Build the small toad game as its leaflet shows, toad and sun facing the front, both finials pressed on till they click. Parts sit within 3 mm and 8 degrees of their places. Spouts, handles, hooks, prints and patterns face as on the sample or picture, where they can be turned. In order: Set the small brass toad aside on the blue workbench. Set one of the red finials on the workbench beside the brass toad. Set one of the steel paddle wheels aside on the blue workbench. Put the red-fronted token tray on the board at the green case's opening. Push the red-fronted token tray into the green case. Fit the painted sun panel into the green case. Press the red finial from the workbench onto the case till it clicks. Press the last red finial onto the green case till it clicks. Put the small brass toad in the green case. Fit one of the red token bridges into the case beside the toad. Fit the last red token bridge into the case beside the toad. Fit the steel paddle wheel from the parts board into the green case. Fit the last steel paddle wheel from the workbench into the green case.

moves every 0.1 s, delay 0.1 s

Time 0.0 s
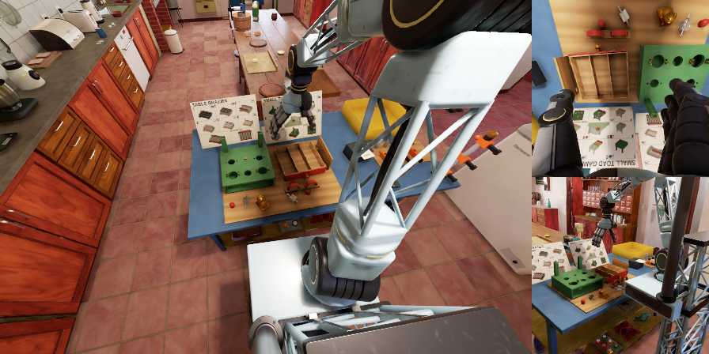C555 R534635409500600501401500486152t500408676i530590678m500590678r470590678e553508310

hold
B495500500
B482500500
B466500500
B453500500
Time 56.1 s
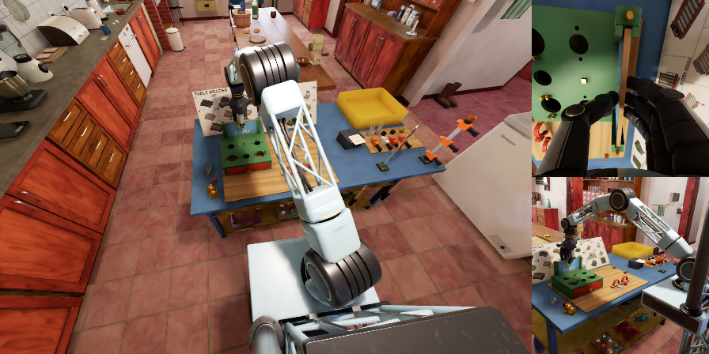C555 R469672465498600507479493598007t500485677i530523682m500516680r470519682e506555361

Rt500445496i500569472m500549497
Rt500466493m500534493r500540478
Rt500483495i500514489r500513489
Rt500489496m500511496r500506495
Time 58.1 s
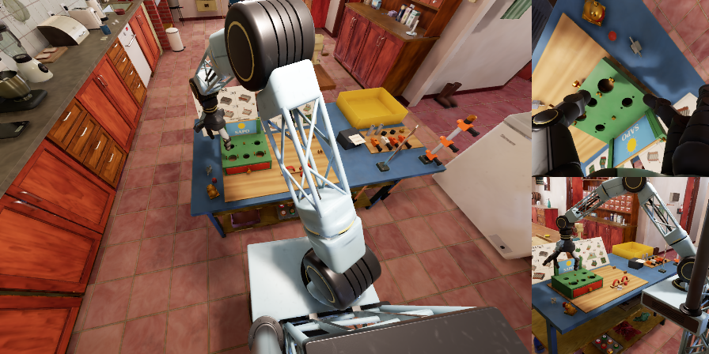C555 R444662414498600502421497562088t500437676i530624657m500549678r470622659e506531336

R477529453498480499500t500510500m500488500
R482543465498481499500t500509500m500488500
R487553476499483500500t500510500m500495500
R494556487499485500500t500511500m500495500
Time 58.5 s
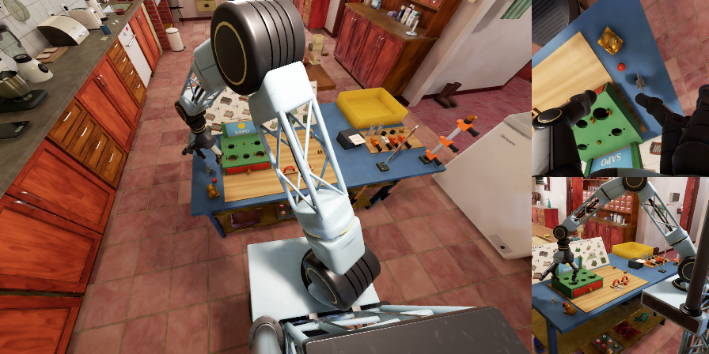C555 R434674395499600500407499536063t500448676i530624657m500535678r470622659e501532334

R498552495500488500500t500512500m500497500
R500542500500491500500t500512500
R500530500500494500500t500512500
R501518500500497500500t500504499i500499501m500492498r500501499
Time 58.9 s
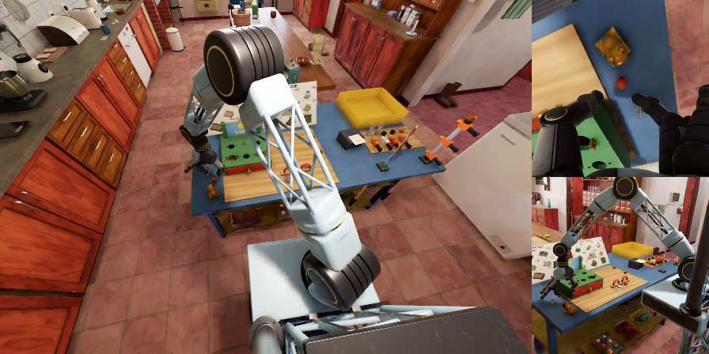C555 R432695392500600499402500519046t500460676i530624657m500530678r470622659e495542341

R501511500500498500500t500501500i500501500m500499500r500502498
R500507500t500502500m500501500
R500504500t500504499i500499501m500498499
Rt500510498i500495504m500488497r500499501
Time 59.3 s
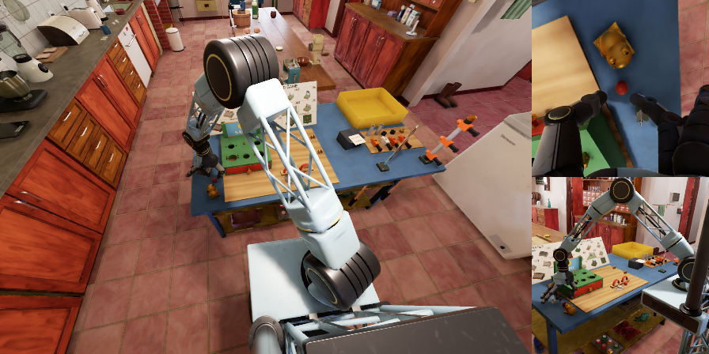C555 R432701392500600499401500515039t500465676i530626656m500527678r470622660e493546344

Rt500502500i500500499m500502501r500503497
Rt500500501i500504496r500504496
Rt500498501i500505496m500508502r500504496
R500501500r500505496
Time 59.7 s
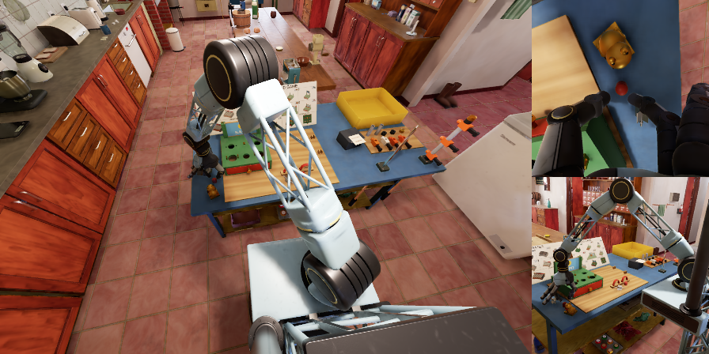C555 R432701392500600499401500515032t500470675i530619662m500525678r470621660e493546344

R499507499i500505496
R498513499501499500500i500502498r500504497
R498517499r500501499
R499516500i500501499
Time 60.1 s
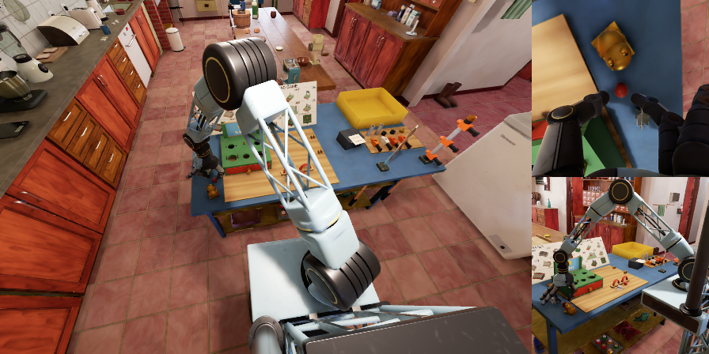C555 R432704392500600500401500515036t500469676i530624658m500529678r470625656e492547344

R501510500i500503497
hold
hold
hold
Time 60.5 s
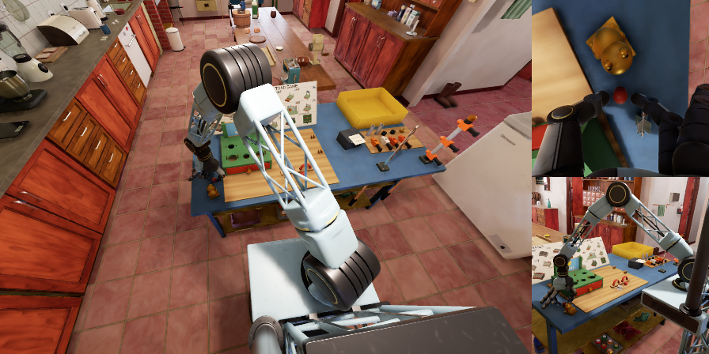C555 R432708391500600500401500514036t500469676i530623659m500529678r470623658e490550345

Rt500502500i500502498m500498500
Rt500505500m500495500
R500500500m500495500
Rt500505500m500495500
Rt500505500m500495500
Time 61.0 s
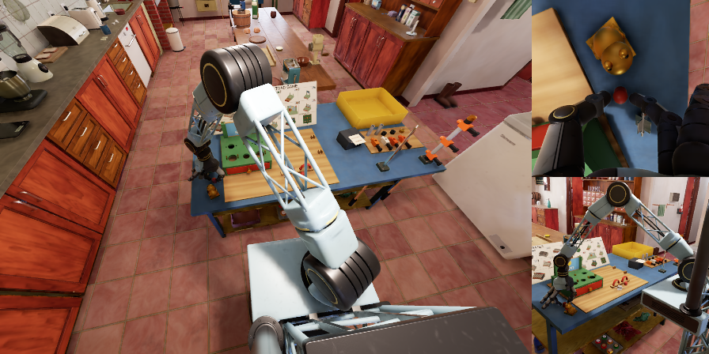C555 R432708391500600500401500514029t500472676i530622660m500525678r470623659e490550345

Rt500505500m500495500
Rt500505500m500494500
Rt500503499m500494498r500501499
Rt500510496i500499500m500483493r500498502
Rt500517493i500496503m500473488r500494505
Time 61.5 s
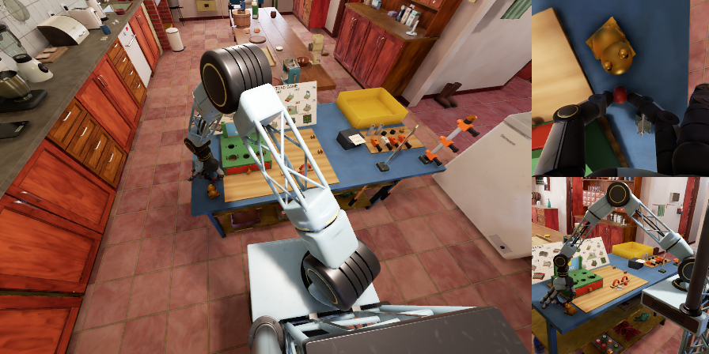C555 R432708391500600500401500514021t500476676i530622660m500521679r470623659e490550345

R500498500t500518492i500493506m500472487r500491507
R501490500t500519492i500494504m500471487r500491507
R501479503i500495503r500494505
R502466513i500496503r500497502e512484492
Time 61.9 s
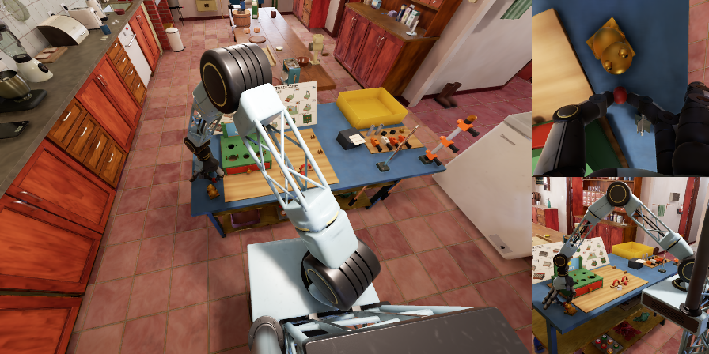C555 R432707391500600500401500514018t500478675i530613667m500520678r470612668e490549345

R504457525i500492505
R506455538r500498501
R508456548i500497502r500497502
R509459554i500497501r500497502
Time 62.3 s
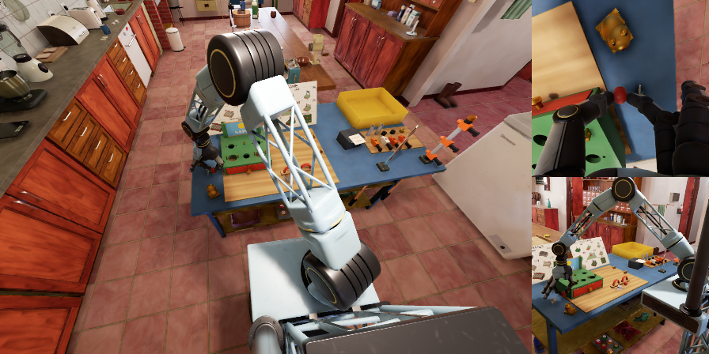C555 R433691401500600500401500514018t500478675i530605672m500520678r470608670e496543344

R509460555500501500500r500496502
R509461555i500498501r500498501
R509461555i500496502
R509461555i500495502r500497501
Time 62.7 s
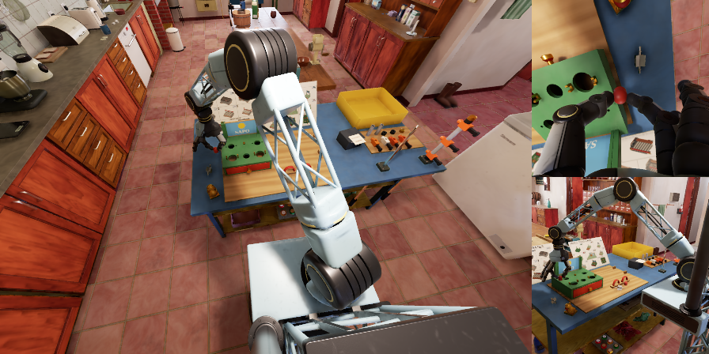C555 R437674423500600500401500515018t500478675i530602673m500520678r470604672e503545349

R509461555t500518493i500496502
R509463554i500497501
R508467552i500497501r500496502
R507479543r500495502
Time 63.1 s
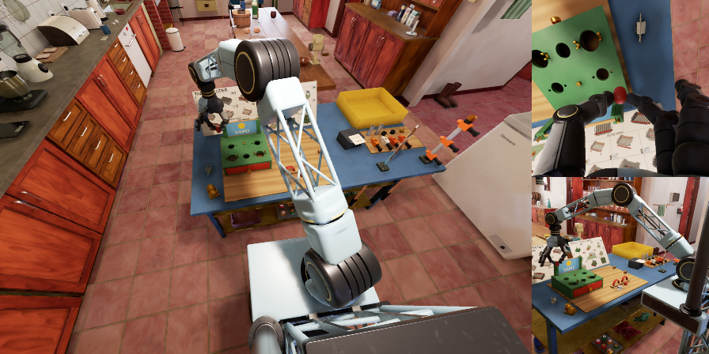C555 R440658445500600500401500515018t500478675i530598675m500520678r470601674e505551357

R505491532
R502503517r500496502
R500508507
R500509501
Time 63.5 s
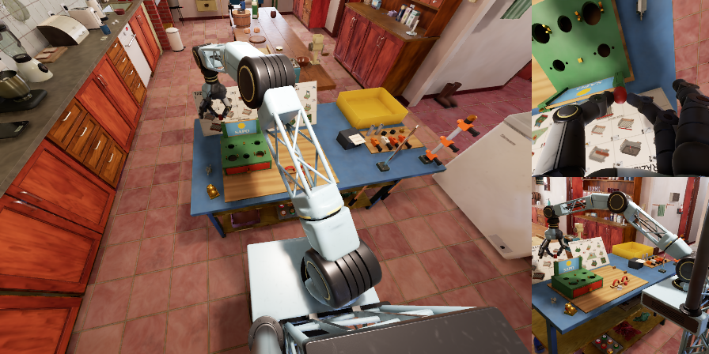C555 R443653459500600500401500515018t500478675i530595676m500520678r470596676e505561364

R500505500
R500503500
hold
hold
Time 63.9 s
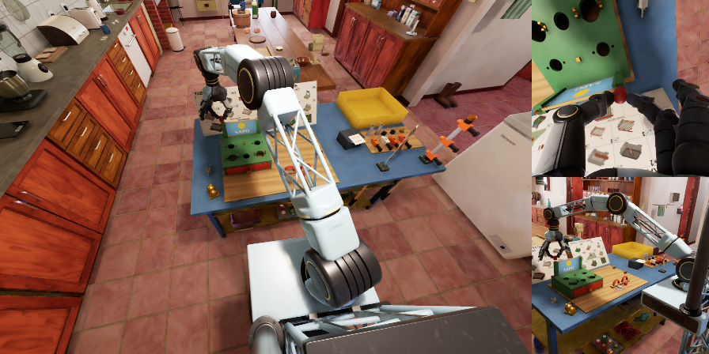C555 R443656459500600500401500515018t500478675i530595676m500520678r470595677e504562364

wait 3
R500501500
R500503500
R500505500
R500506500
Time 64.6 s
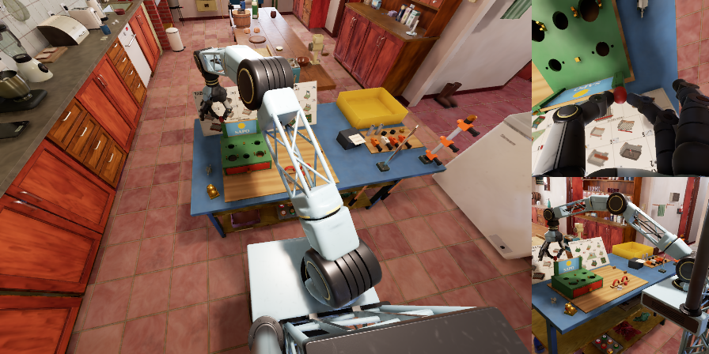C555 R442657459500600500401500515018t500478675i530595676m500520678r470595677e504562364

R500506499
R501506499
R501506500
R501506500
